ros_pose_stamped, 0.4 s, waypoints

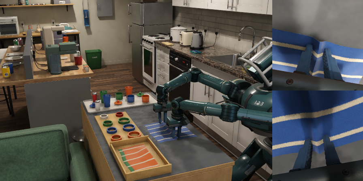R 478 -369 14, 1 6 -100, 100 0 1, 22. L 478 -160 14, 0 -9 -100, 100 0 0, 22. Base. Camera 1114 1222 811, -26 -91 -32, -96 29 -2
right_pose: {position: {x: 0.4781, y: -0.3689, z: 0.0138}, orientation: {x: -0.707, y: -0.707, z: -0.024, w: 0.020}}
right_gripper: {position: 0.0225}
left_pose: {position: {x: 0.4776, y: -0.1602, z: 0.0140}, orientation: {x: 0.705, y: 0.707, z: -0.032, w: 0.030}}
left_gripper: {position: 0.0219}
base: {forward: 0.0000, left: 0.0000, turn_left: 0.000}

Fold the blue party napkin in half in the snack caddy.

right_pose: {position: {x: 0.4791, y: -0.3691, z: 0.0109}, orientation: {x: -0.707, y: -0.707, z: -0.024, w: 0.020}}
right_gripper: {position: 0.0174}
left_pose: {position: {x: 0.4767, y: -0.1601, z: 0.0100}, orientation: {x: 0.706, y: 0.707, z: -0.035, w: 0.026}}
left_gripper: {position: 0.0179}
